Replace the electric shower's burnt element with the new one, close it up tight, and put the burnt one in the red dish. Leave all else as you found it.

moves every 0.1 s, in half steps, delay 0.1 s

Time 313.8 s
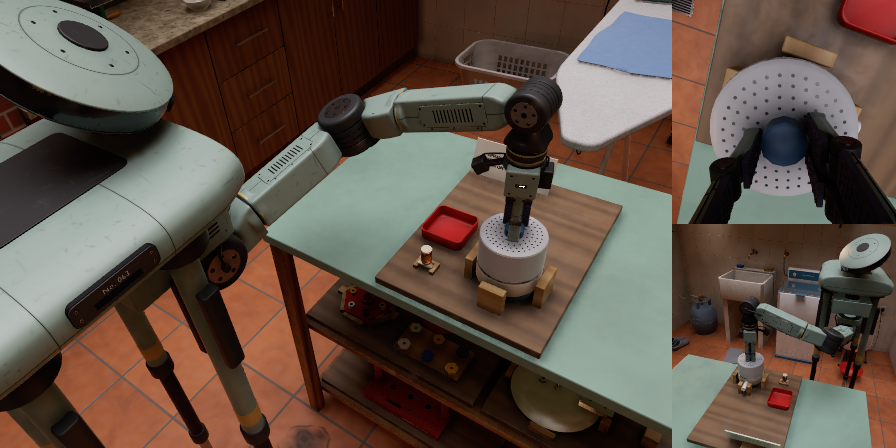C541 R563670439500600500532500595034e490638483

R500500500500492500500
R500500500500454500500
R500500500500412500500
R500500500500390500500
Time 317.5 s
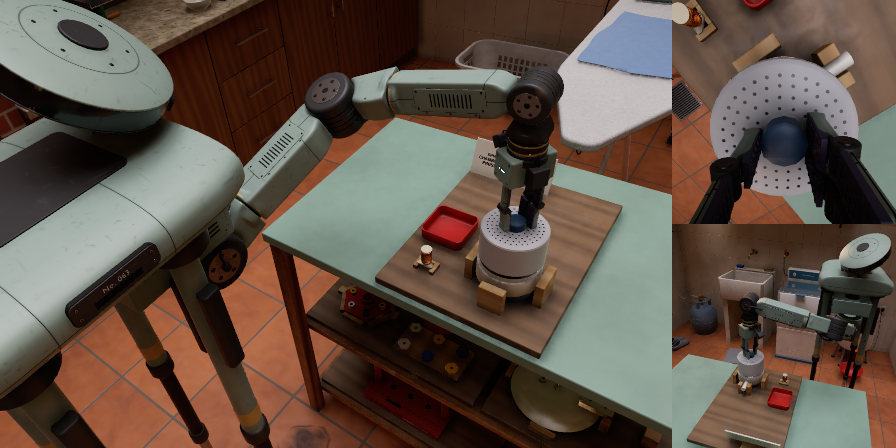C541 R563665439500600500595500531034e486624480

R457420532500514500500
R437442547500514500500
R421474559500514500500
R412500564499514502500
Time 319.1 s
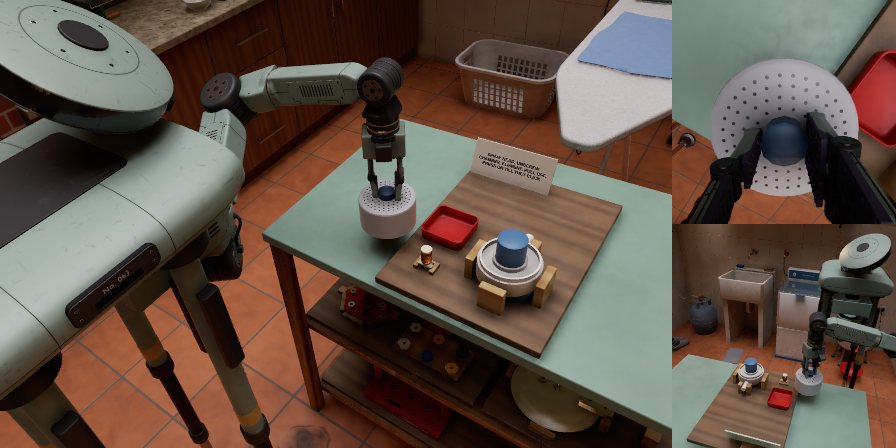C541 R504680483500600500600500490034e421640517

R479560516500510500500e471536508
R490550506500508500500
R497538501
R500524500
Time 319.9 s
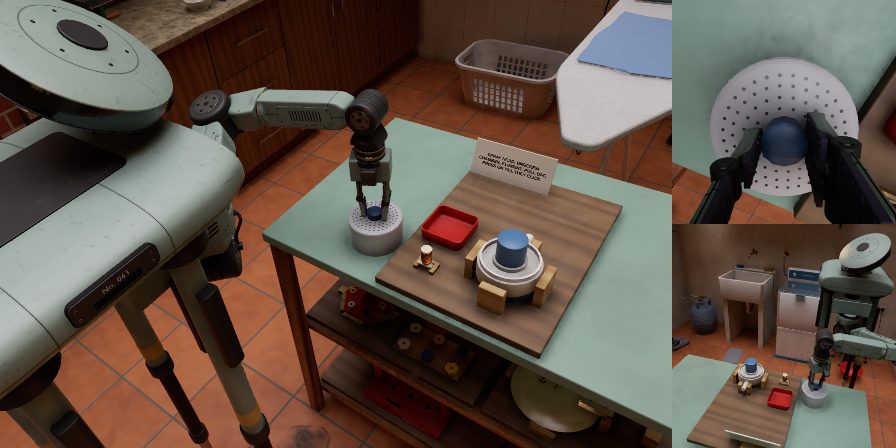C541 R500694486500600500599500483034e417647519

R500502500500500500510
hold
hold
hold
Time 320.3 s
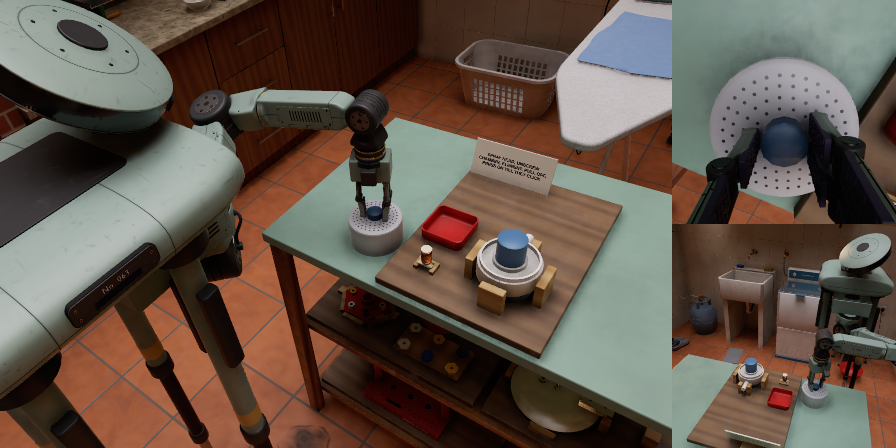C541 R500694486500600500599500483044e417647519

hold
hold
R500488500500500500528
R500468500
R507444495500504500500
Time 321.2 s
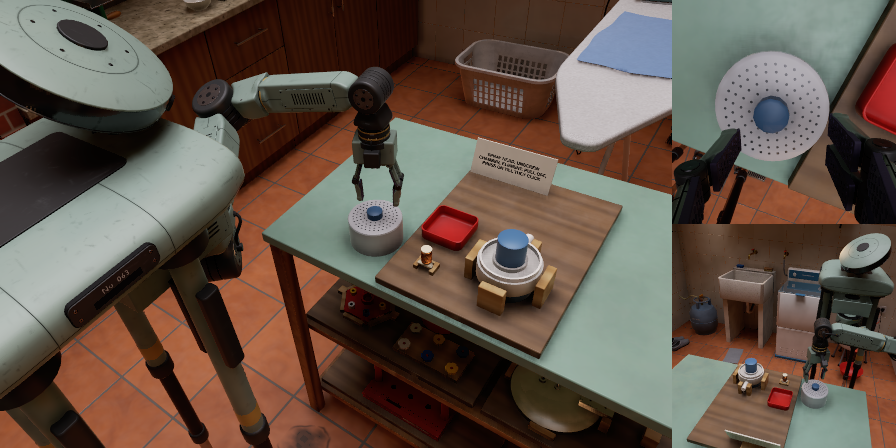C541 R506678482500600500597500476072e428637516

R590470436500516500500e610474477
R594478433500516500500e612478469
R594486433500516500500e608482462
R595490431501518498500e606488457
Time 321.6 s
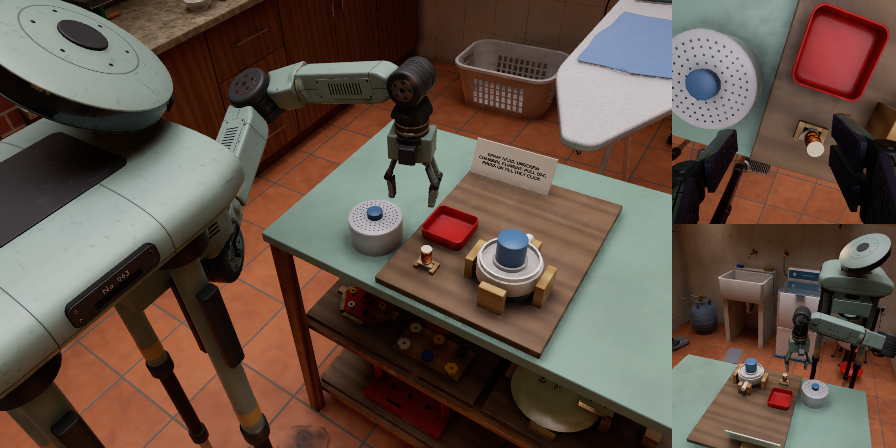C541 R525672468499600500593501464072e451632509

R595494431501518498500e602494453
R594498433501516498500e598498446
R597500432499516497500
R592502436499516497500
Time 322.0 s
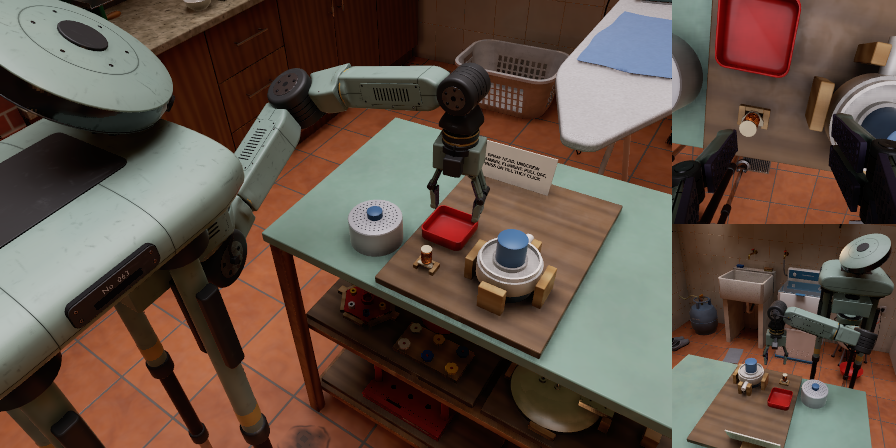C541 R544670453499600500588501453072e473631497

R587504438501518498500
R572506449501518498500
R554506464501518498500
R532504480499514497500
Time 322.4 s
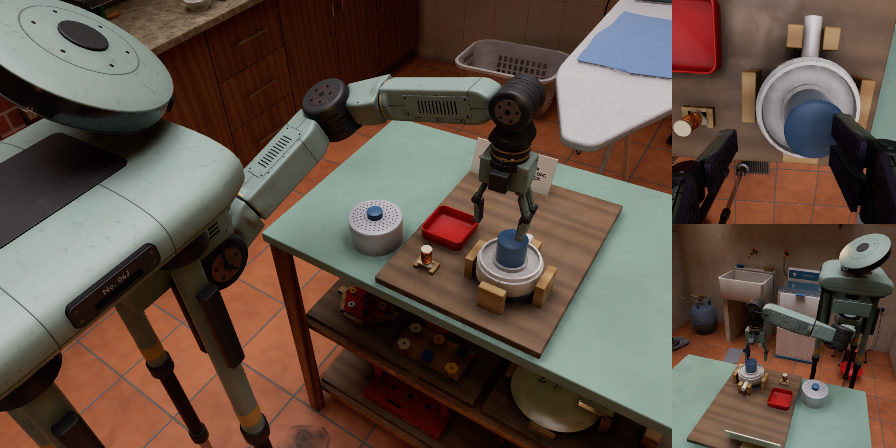C541 R561671440499600500582501442072e487632484

R514502494
R503502499
hold
hold
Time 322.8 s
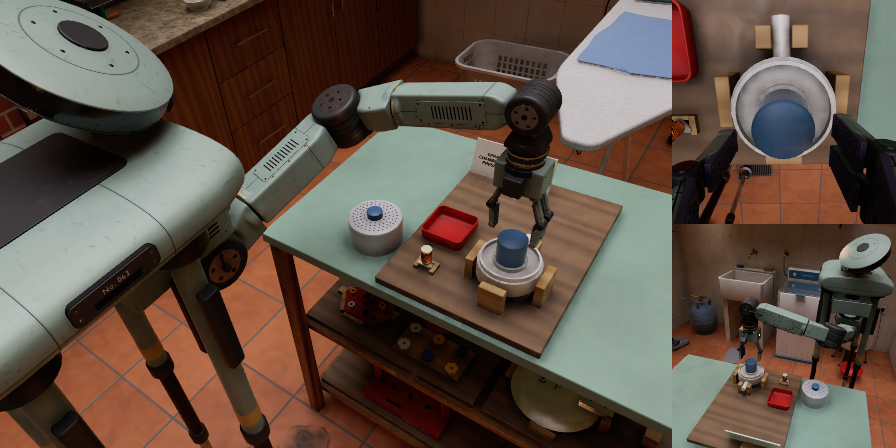C541 R563671438500600500579500438072e488632483

R499516502500498500500
R499532502
R499546502500498500500
R500548500
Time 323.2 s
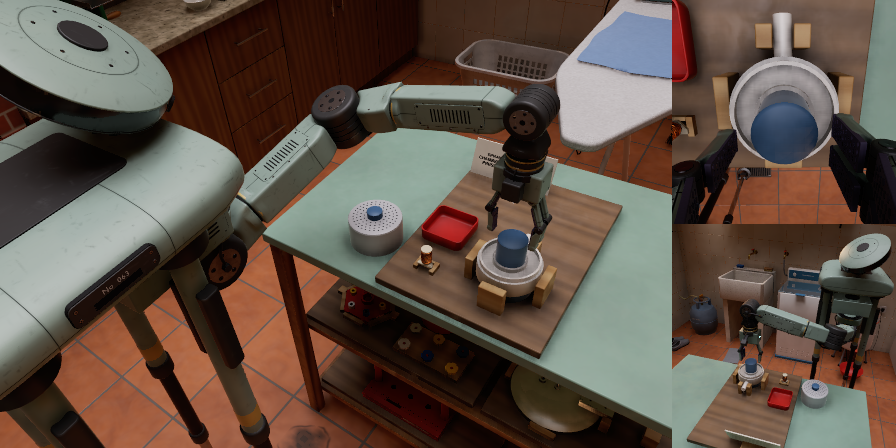C541 R563676439500600500579500439072e488635485

R500542500
R500530500
R500516500
R500506500
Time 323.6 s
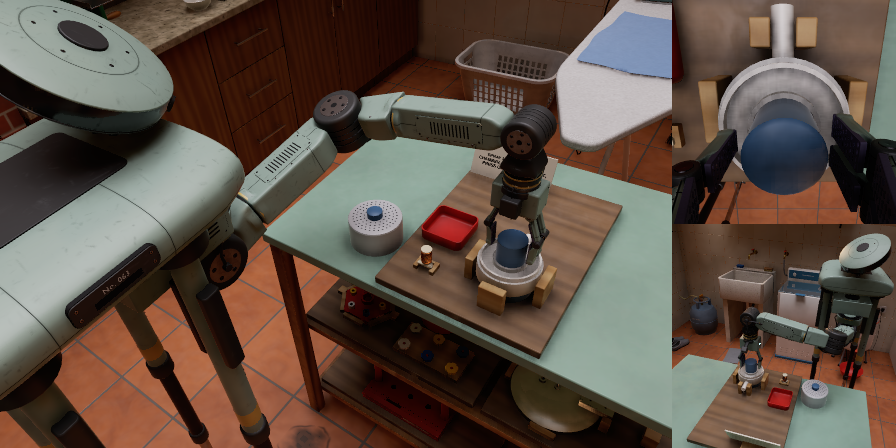C541 R563683439500600500580500440072e488637486

hold
R500500500500500500469
hold
hold
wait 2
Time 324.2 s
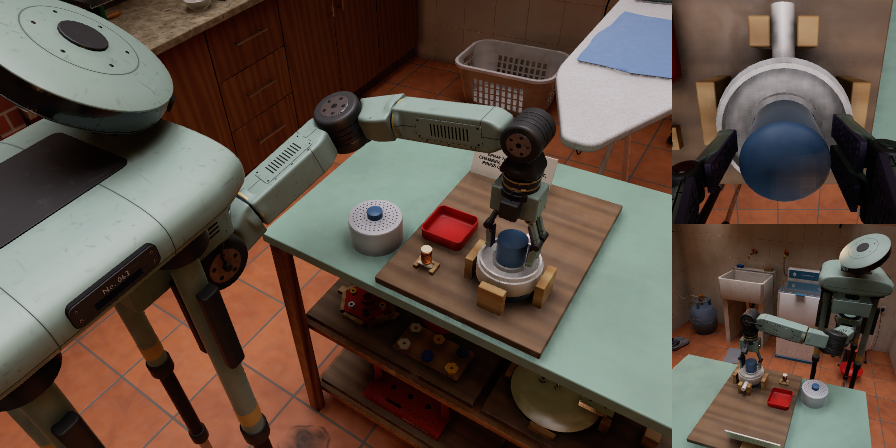C541 R563684439500600500580500440070e488638486

hold
hold
hold
hold
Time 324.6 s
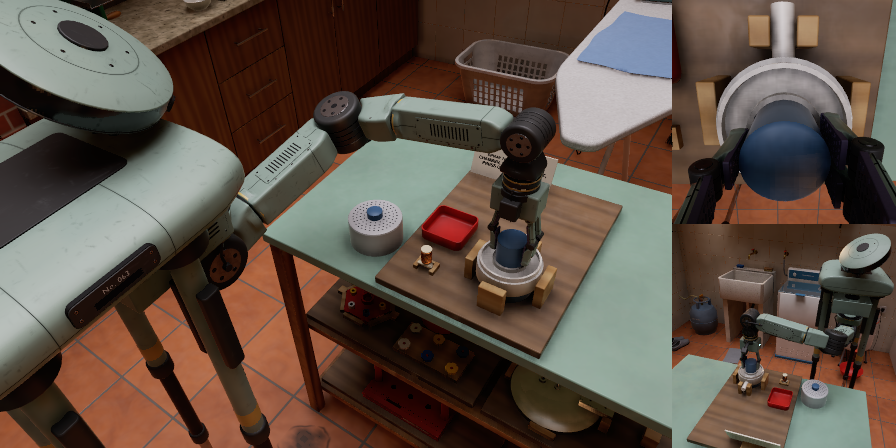C541 R563684439500600500580500440054e488638486

hold
hold
hold
hold
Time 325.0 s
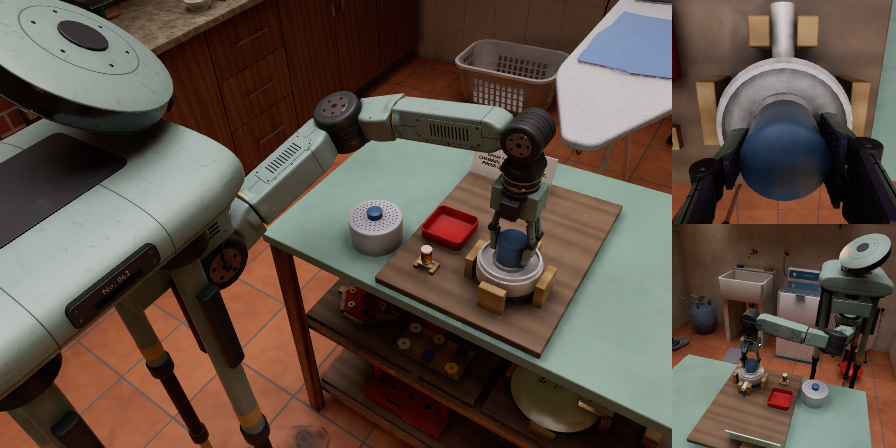C541 R563684439500600500580500440054e488638486

hold
R496498503496500496500
R494498504492500489500
R493496505489498486500
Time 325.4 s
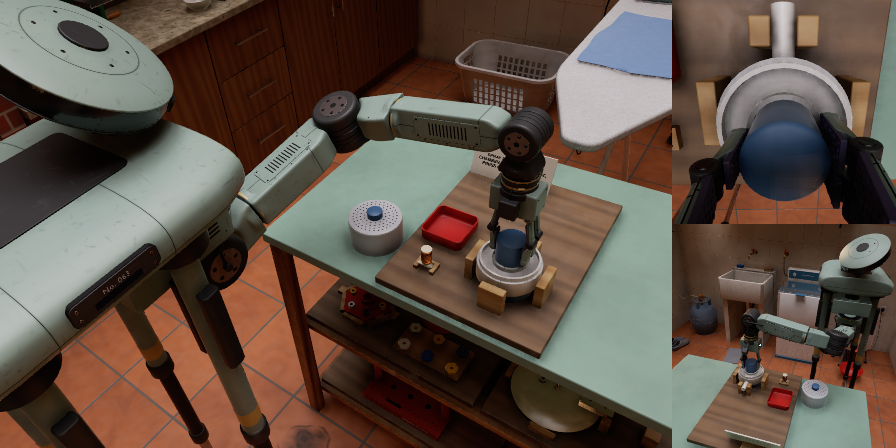C541 R563684439502600498579497439054e487638487

R493496505489498486500
R496498504491498487500
R496498503493498487500
R499496502495500493500
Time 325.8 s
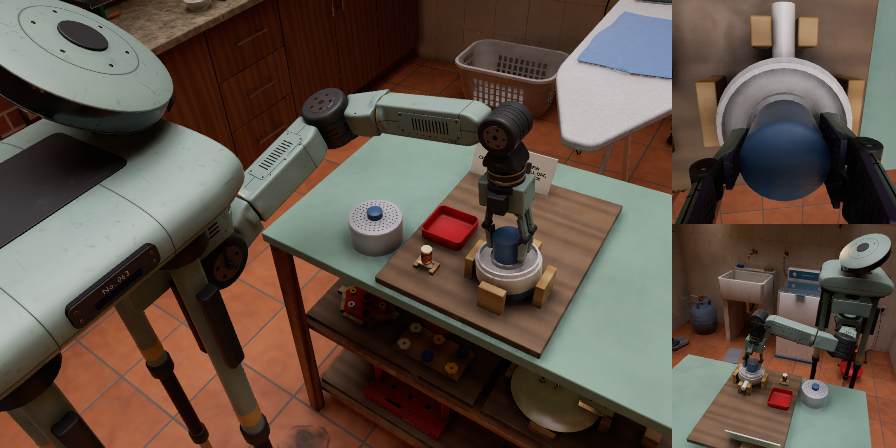C541 R561683440511599492579487440054e481639494

R499494502
R499490502
R499486502496500494500
R497482501
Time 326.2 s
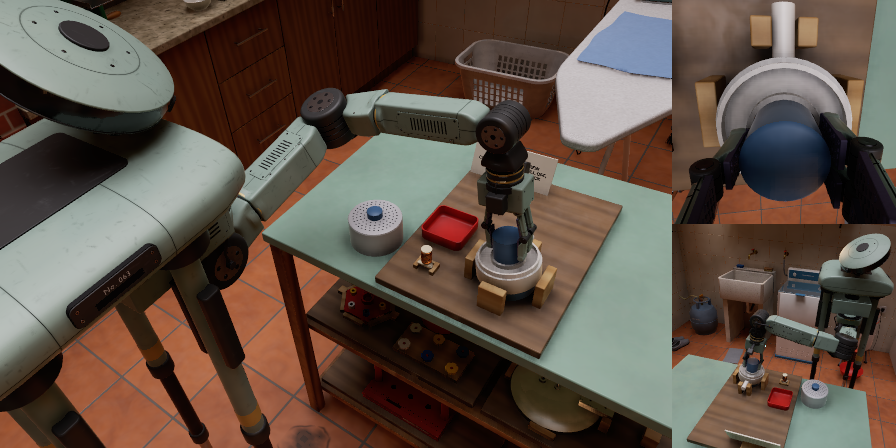C541 R561682440511599491579486440054e481639494

R497492501
R500498500
hold
hold
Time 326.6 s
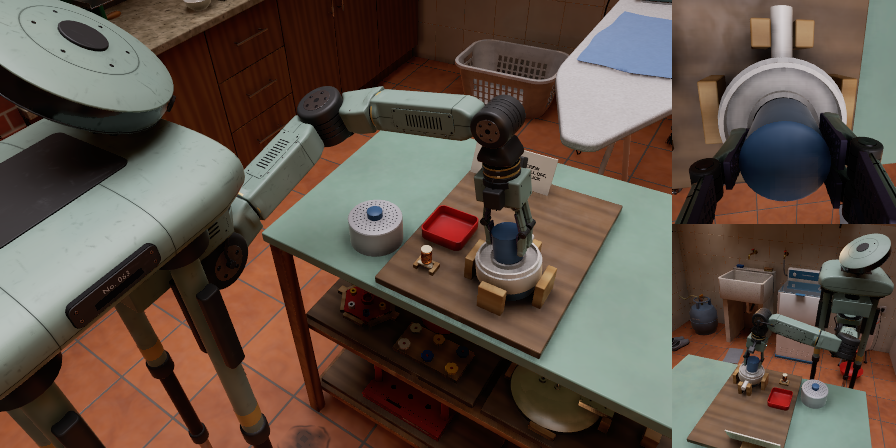C541 R561680440514599490579483441054e479639496

R506482496508500511500
R513460493514500521500
R517434484514500521500
R518426482511500514500
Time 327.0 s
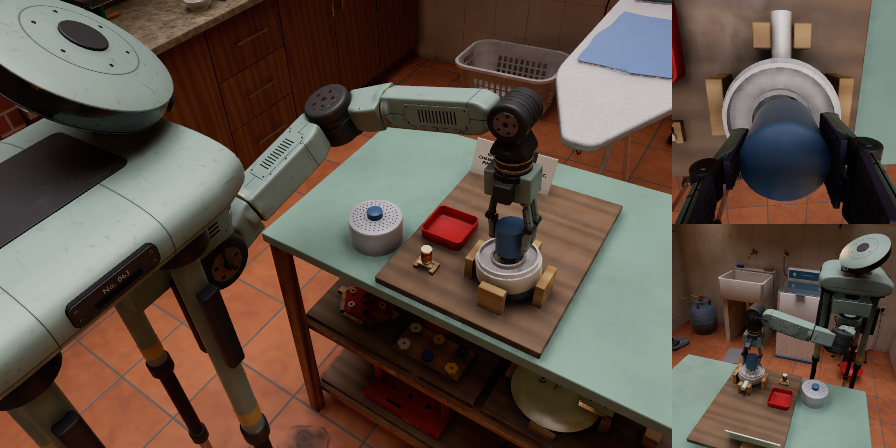C541 R563673439503600497580496440054e486633486

R525438472
R537466458504500502500
R547504445
R556536436
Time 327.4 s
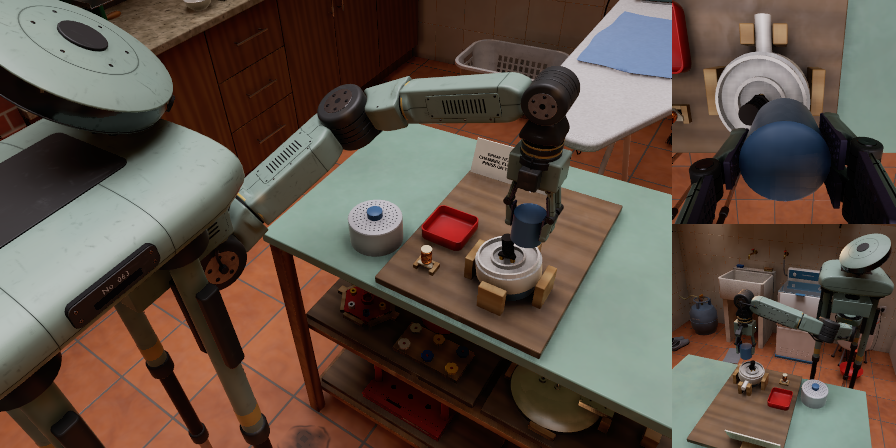C541 R570665431499600500580500440054e494629472

R559558436
R555568438
R551576443
R547582445
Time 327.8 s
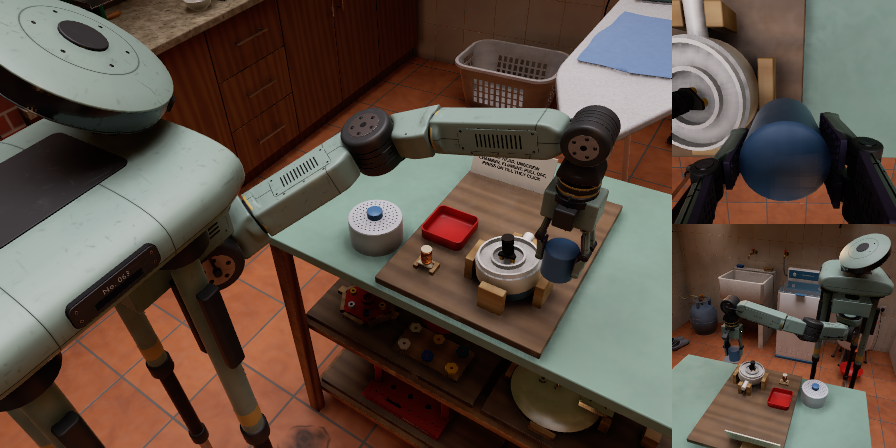C541 R581678417499600500580501440054e504637458

R542582452
R537582458
R530576468
R522568478
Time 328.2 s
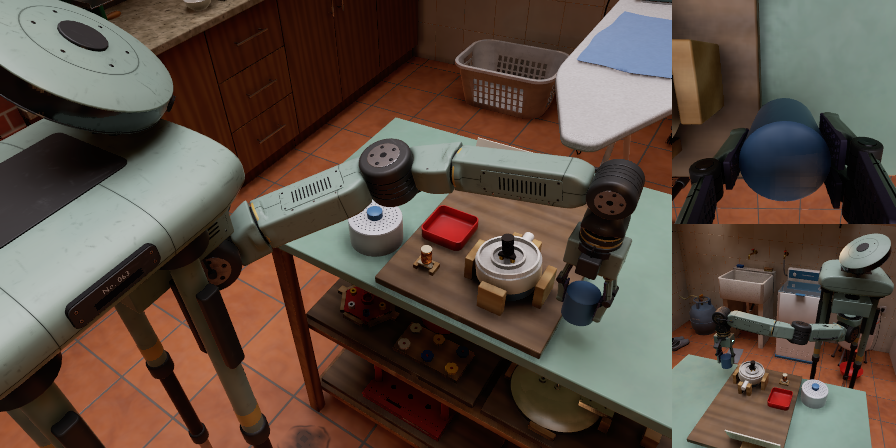C541 R588693409499600500580501440054e508644450

R512556486
R505546494
R500532500
R500524500
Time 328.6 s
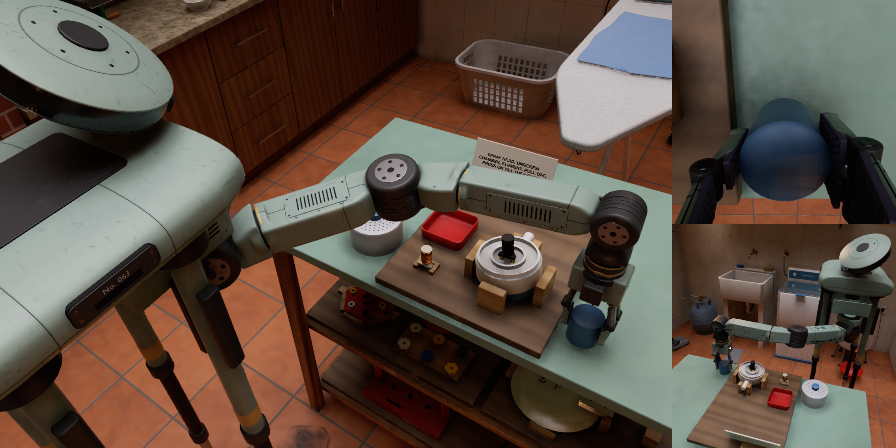C541 R590705407500600500580500440054e510651447

R500512500
hold
hold
R500502500500500500510
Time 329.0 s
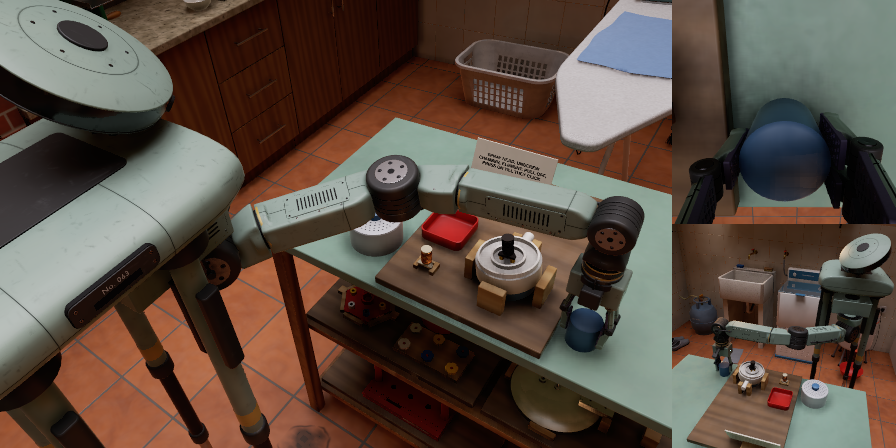C541 R590706406500600500580500440054e510651448

hold
hold
hold
hold
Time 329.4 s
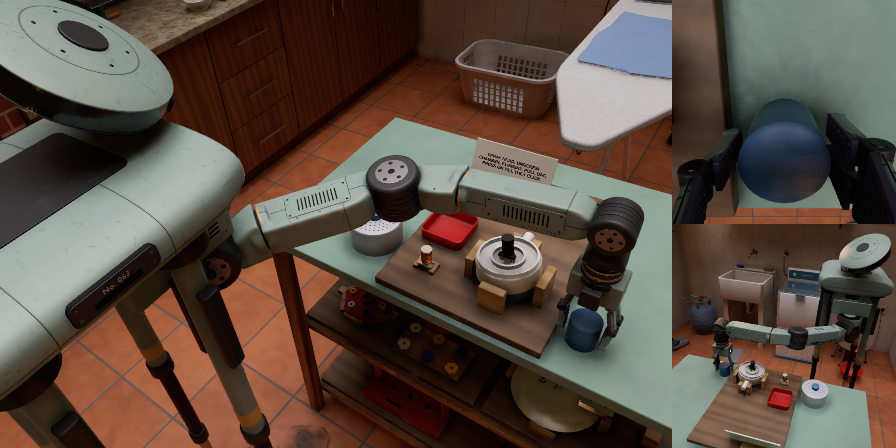C541 R590707406500600500580500440064e510651448

hold
R500490500
R500474500
R499450502500500500476
R498428504
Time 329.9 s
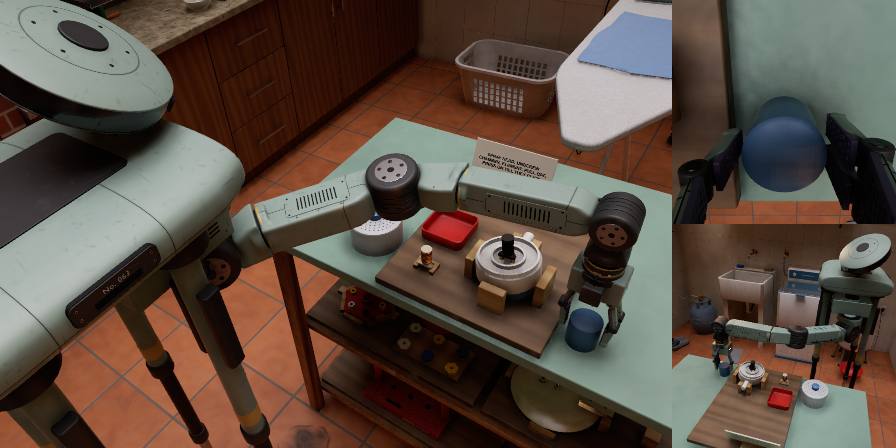C541 R590701407500600500580500440062e510649447

R495412506
R487404512
R478404522
R468410538
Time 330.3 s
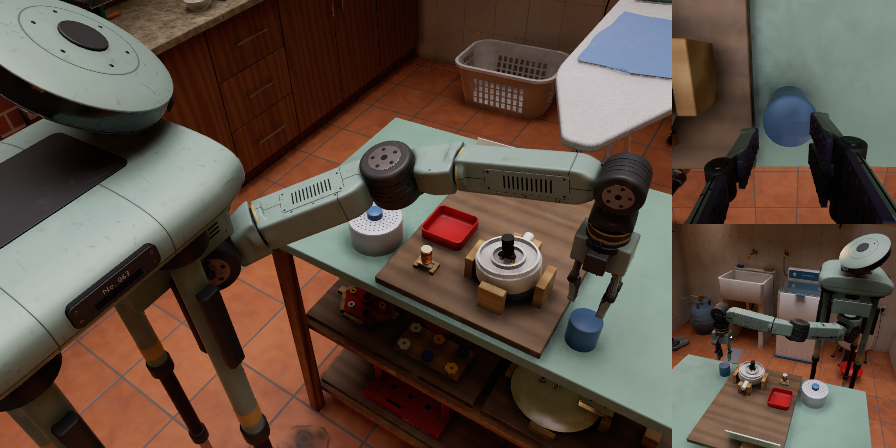C541 R588682409501600500580500440040e507639447

R457426550
R446444563
R438466570e458482593
R436486575
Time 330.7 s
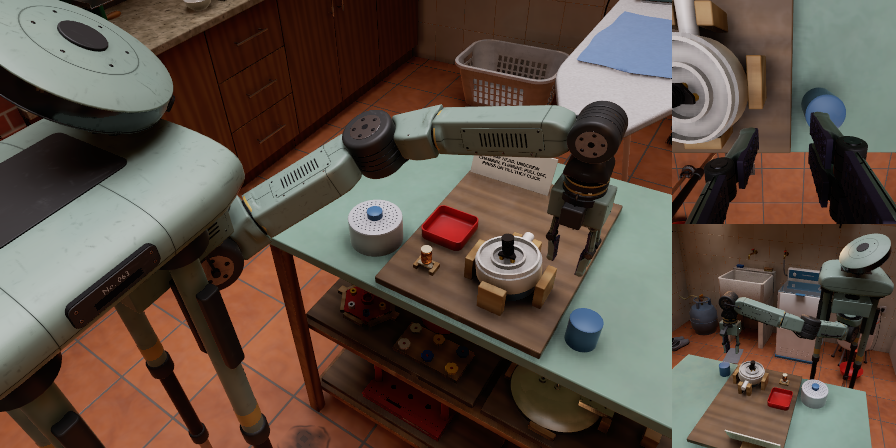C541 R579670420501600500580499440040e502633457

R437502573
R442512567
R452514552
R466516537
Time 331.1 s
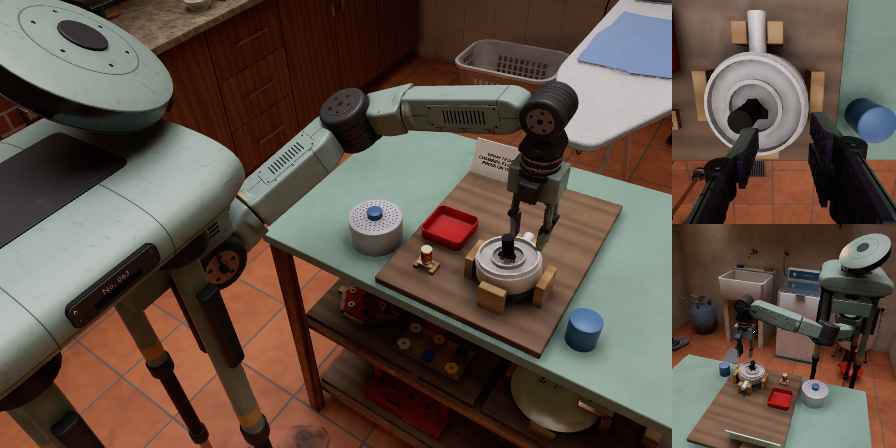C541 R567670435501600500580499440040e492632477

R480512521
R493506510
hold
hold
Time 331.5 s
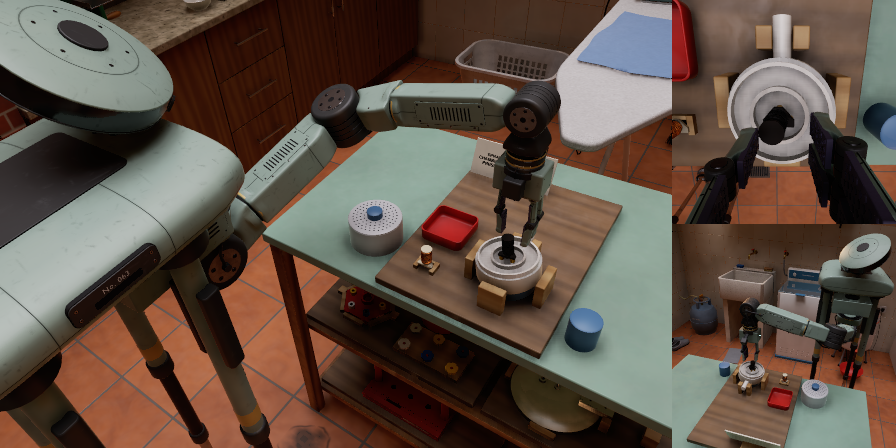C541 R563672439501600500580500440040e488632483

hold
R489510508492500489500
R479520514486500479500
R482530513487500482500
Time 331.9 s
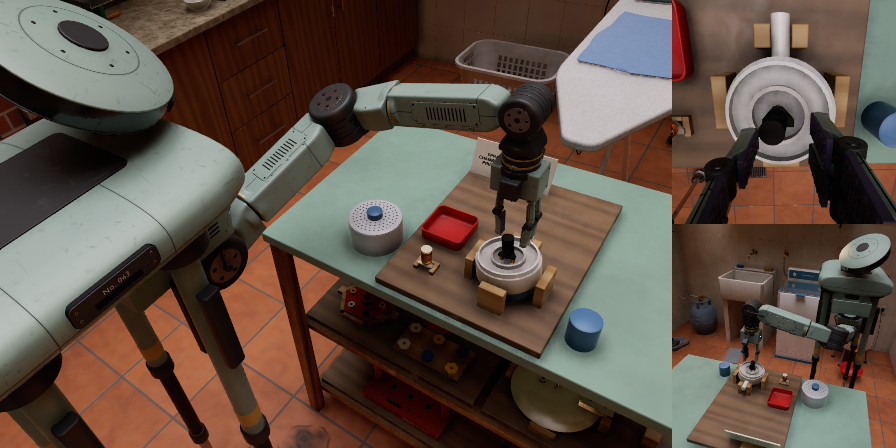C541 R562674440507600495580491440040e483634490

R496536503
R504538496
R504534497
R501524498
